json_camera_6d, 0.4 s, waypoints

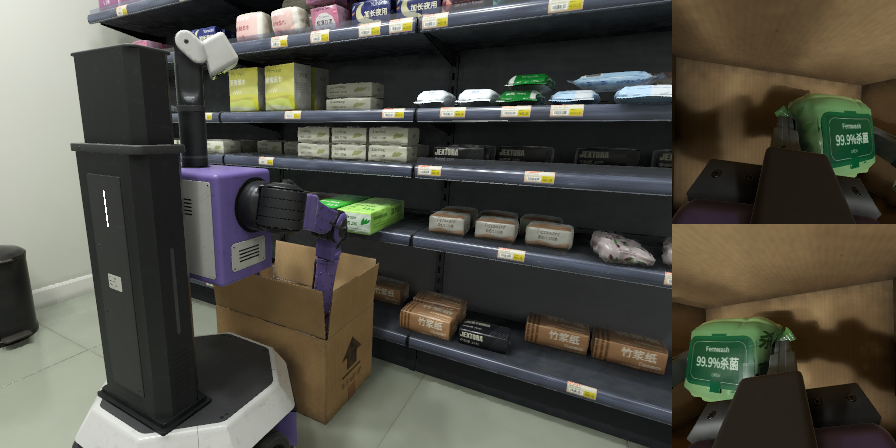R -64 452 1409, -5 70 72, 88 37 -29, 0. L -177 433 1477, 49 77 40, 74 -13 -66, 0. Camera 862, 1 -97 -23
{"right": {"position": [-0.064, 0.452, 1.409], "rotation": [0.466, -0.619, 0.632, 0.883, 0.365, -0.294], "gripper": 0.000}, "left": {"position": [-0.177, 0.433, 1.477], "rotation": [0.460, -0.622, 0.634, 0.740, -0.126, -0.660], "gripper": 0.000}}

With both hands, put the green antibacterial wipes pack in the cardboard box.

{"right": {"position": [-0.070, 0.490, 1.422], "rotation": [0.467, -0.621, 0.629, 0.882, 0.375, -0.285], "gripper": 0.000}, "left": {"position": [-0.173, 0.474, 1.483], "rotation": [0.460, -0.621, 0.635, 0.735, -0.134, -0.664], "gripper": 0.000}}
